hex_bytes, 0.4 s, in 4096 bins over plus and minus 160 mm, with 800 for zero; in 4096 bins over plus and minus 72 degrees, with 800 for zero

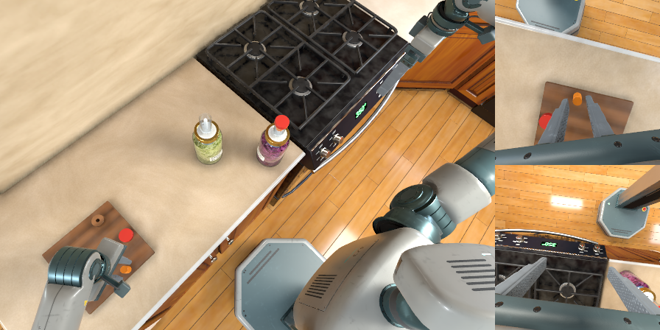R 458 584 504, 0 100 0, -70 0 -71, 128. L -281 847 11, 0 100 0, -37 0 -93, 36. Base. Camera 913, 8 93 37, 100 -8 0

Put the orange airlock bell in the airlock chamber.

8008008008008008000007FE7FD845800800800B89800800800
